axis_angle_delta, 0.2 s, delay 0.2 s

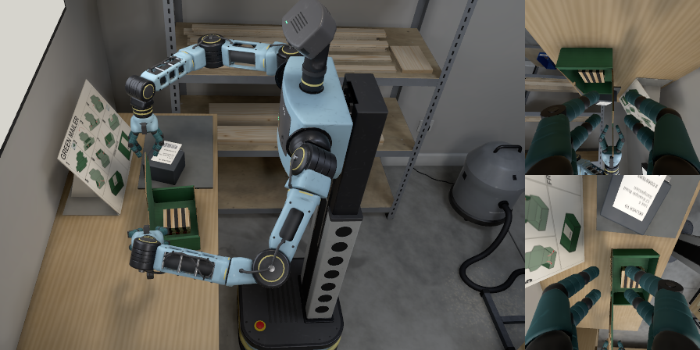R 537 -95 226, -1 14 -99, -99 -10 -1, 33, tips 18 -25 131, 19 24 131, -19 25 131, -19 -25 131. L 505 226 183, 8 -75 -65, 100 10 0, 33, tips 19 24 131, 19 -25 131, -19 -25 131, -19 25 131. Base. Camera 320 1122 1324, -10 -70 -70, -100 7 6

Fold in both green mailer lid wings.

right position: 0.1 0.4 -3.4; rotation: 0.45 0.89 0.01 0.5; gripper: 2.3; thumb: 0.1 0.3 0.0; index: 0.0 -0.4 0.0; middle: 0.0 -0.4 0.0; ring: 0.0 0.4 0.0
left position: 0.3 -3.8 -3.2; gripper: 1.4; thumb: 0.0 -1.0 -0.2; index: 0.0 1.3 -0.2; middle: 0.0 1.3 -0.3; ring: 0.0 -1.3 -0.2
base: 0.0 0.0 0.0
